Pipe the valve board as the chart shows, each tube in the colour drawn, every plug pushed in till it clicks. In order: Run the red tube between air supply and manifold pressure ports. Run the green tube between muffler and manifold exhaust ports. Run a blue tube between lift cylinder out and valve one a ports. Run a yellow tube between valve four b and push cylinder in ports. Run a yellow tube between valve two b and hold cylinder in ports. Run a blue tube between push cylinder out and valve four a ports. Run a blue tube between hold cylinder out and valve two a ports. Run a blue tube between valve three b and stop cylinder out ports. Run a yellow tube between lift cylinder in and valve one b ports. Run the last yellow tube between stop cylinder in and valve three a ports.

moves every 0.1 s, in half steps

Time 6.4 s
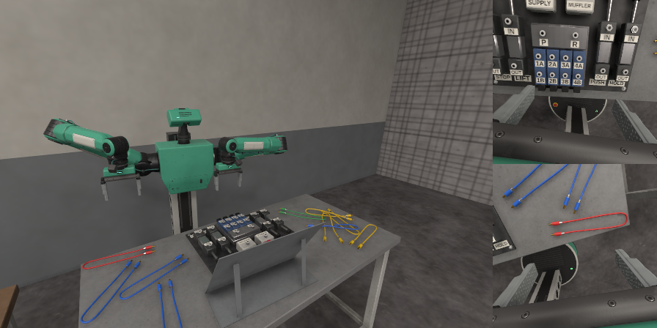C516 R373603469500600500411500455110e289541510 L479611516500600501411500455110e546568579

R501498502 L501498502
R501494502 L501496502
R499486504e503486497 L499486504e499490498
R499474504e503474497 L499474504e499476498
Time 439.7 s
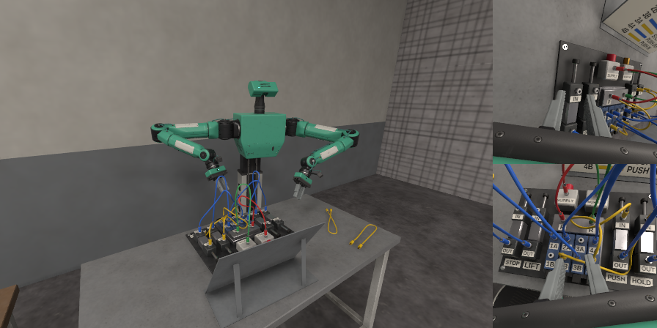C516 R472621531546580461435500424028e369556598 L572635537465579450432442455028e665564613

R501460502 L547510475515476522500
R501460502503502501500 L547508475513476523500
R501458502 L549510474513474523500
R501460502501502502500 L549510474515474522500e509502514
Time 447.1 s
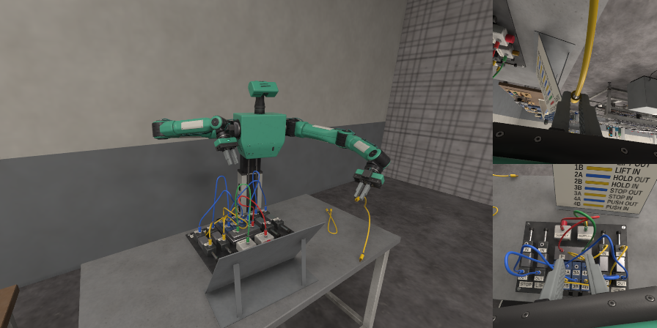C516 R485580515536583458429494429028e381548575 L621603474445567451566500425013e650561595

Re505500494 L484432482501502496500e465458467
L486434488501502496500
L490440495501502497500
L491448499501502497500
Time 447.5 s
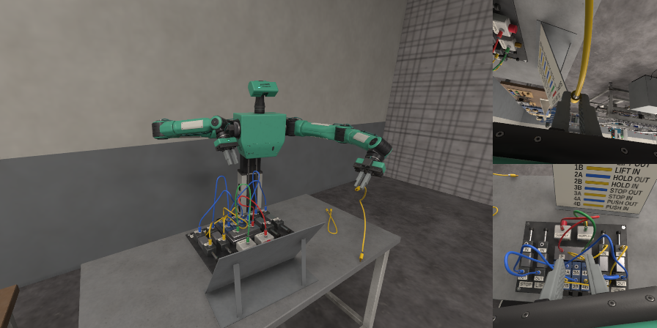C516 R484580515536583458429494429028e381548575 L618590470446569453565499424013e645553591

L492450500501502497500
L492452502501502497500
L489454504503502497500
L485454507503502497500
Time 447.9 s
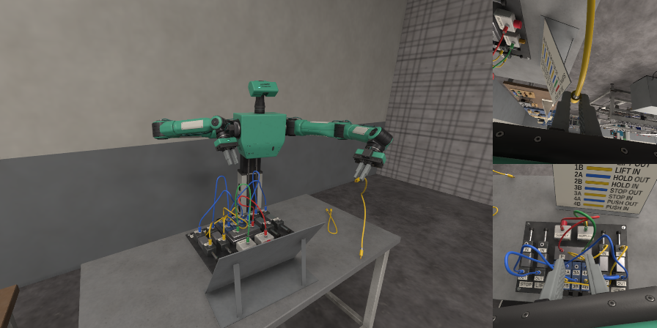C516 R485580515536583458429494429028e381548575 L615580470446571455564499423013e642547589

L477458507503504497500
L468464510503504497500
L456470512503504495500e482476491
L450476514505506494500e478476490
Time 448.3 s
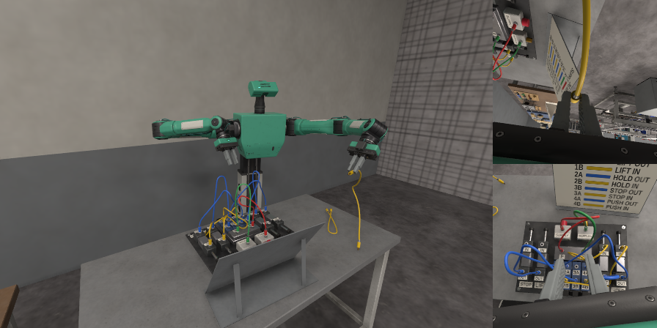C516 R485580515536583458429494429028e381548575 L607573471447574458561499421013e640542588

L443478513505506494500e475478487
L442482514505506494500e475482487
L442484514505506494500e472484486
L443488512505504494500
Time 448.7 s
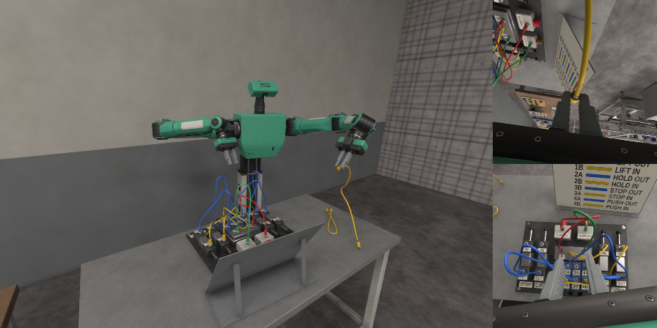C516 R484580515536583458429494429028e381548575 L594570473449578463558500419013e636537586

L445494511503504495500
L445498513503504497500
L452502513503504497500
L456502512503504495500
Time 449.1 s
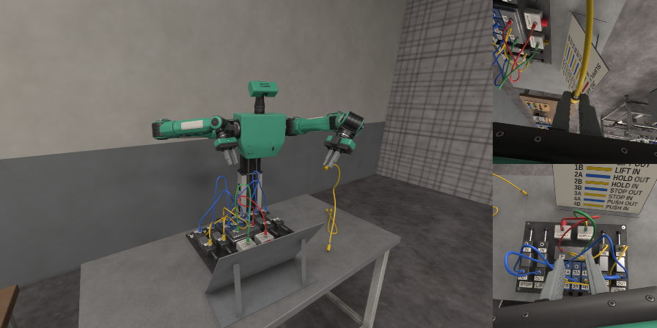C516 R485580515536583458429494429028e381548574 L583570475450580467556500417013e632535584

L461500510503504497500
L473498508
L485498507
L495498504
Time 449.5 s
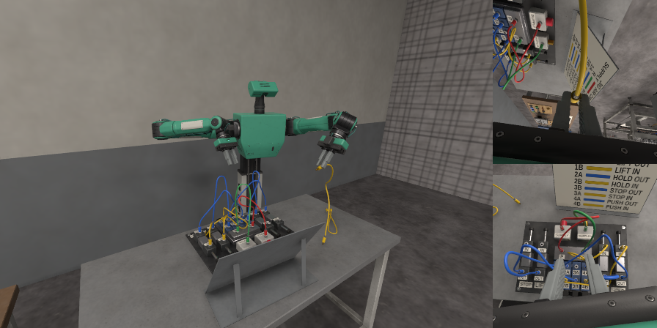C516 R484580515536583458429494429028e381548574 L577570476451581468555500416013e630535583

hold
hold
hold
hold
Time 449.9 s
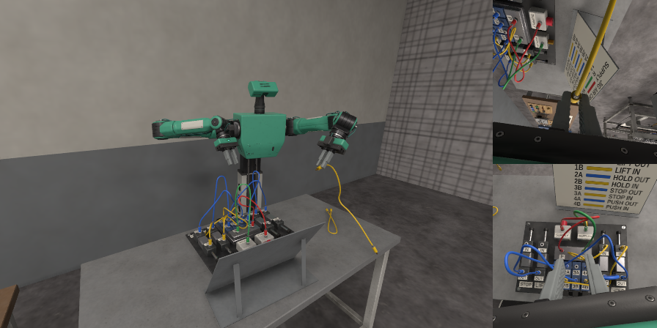C516 R485580515536583458429494429028e381548574 L577570475451581468555500416013e629535583

L502498506
L502498508
hold
hold
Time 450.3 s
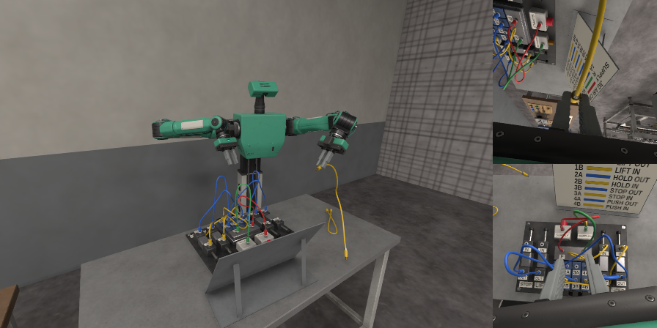C516 R485580515536583458429494429028e381548574 L577570476451581468555500416013e630535583

hold
L501498504499500498500
hold
hold
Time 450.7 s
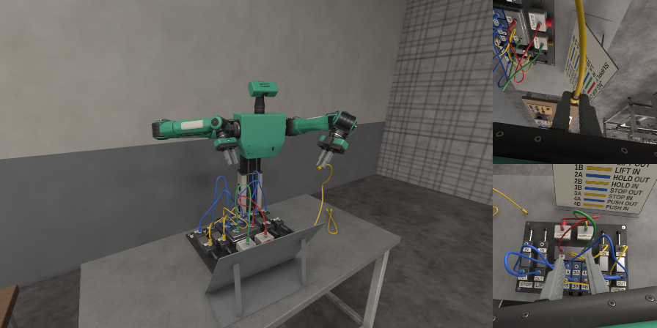C516 R484580515536583458429494429028e381548574 L577570476451581468555500416013e630534583

hold
hold
hold
hold
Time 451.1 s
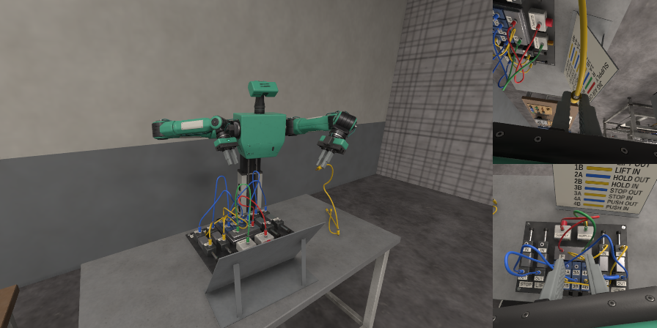C516 R485580515536583458429494429028e381548574 L577570476451581468555500416013e630534583

hold
hold
hold
hold
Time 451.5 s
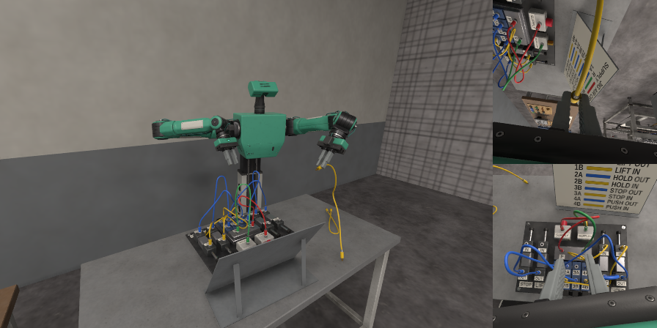C516 R485580515536583458429494429028e381548574 L577570476451581468555500416013e630534583

hold
hold
hold
hold
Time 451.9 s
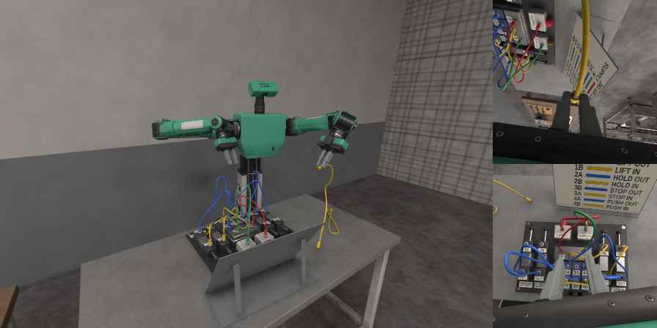C516 R485580515536583458429494429028e381548574 L577570476451581468555500416013e630534583

hold
hold
hold
hold
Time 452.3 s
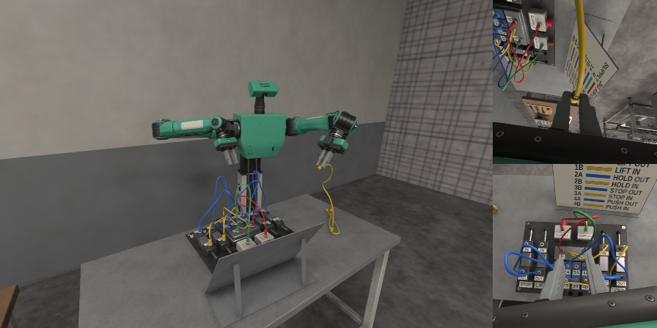C516 R485580515536583458429494429028e381548574 L577570476451581468555500416013e630534583

hold
hold
L501512504e495506497
L501530504e496512495
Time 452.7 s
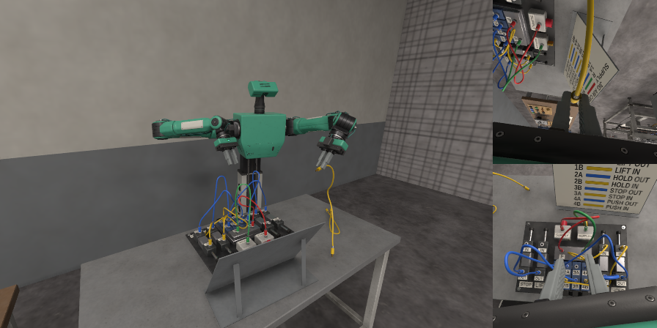C516 R484579515536583458429494429028e381548574 L577572476451581468555500416013e630535583

L503546503e501524497
L504550505e503530495
L502544506e501526496
L501532504e496520495
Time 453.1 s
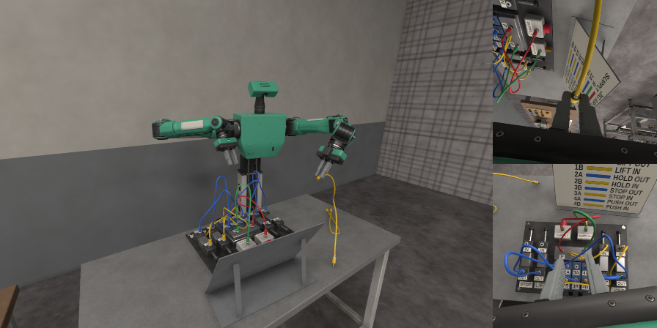C516 R485580515536583458429494429028e381548574 L577582476451581468554500416013e632539583

L501516504e494512495
hold
hold
hold
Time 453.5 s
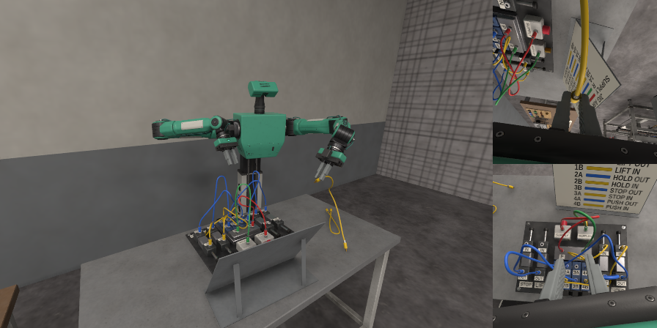C516 R484580515536583458429494429028e381548574 L577584476451581468555500416013e632540583

hold
hold
hold
hold
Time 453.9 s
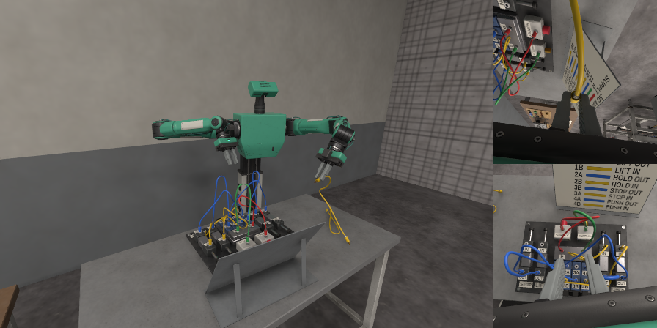C516 R485580515536583458429494429028e381548574 L577584476451581468555500416013e632540583

hold
hold
hold
hold
